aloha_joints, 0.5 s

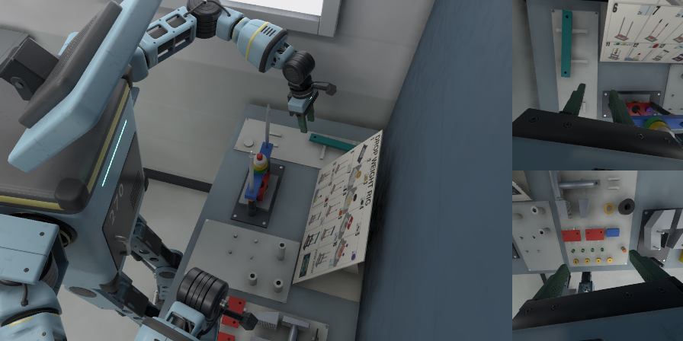R joints 83 62 -76 132 86 -95 68, 320 -260 255, 0 0 -100, 0 -100 0, 110. L joints 96 61 -101 89 88 -65 7, 513 392 199, 22 -9 -97, -38 -93 1, 44. Torso joints 519. Base. Camera 432 -503 1182, -5 58 -81, 100 9 1
[1.675, 1.063, -1.764, 1.559, 1.542, -1.126, 0.119, 0.40, 1.445, 1.088, -1.328, 2.298, 1.499, -1.663, 1.194, 1.00, 0.519, 0.000, 0.000, 0.000]

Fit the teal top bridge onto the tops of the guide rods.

[1.452, 0.934, -1.744, 1.152, 1.633, -0.815, -0.120, 0.40, 1.442, 1.087, -1.331, 2.295, 1.498, -1.661, 1.192, 1.00, 0.519, 0.000, 0.000, 0.000]
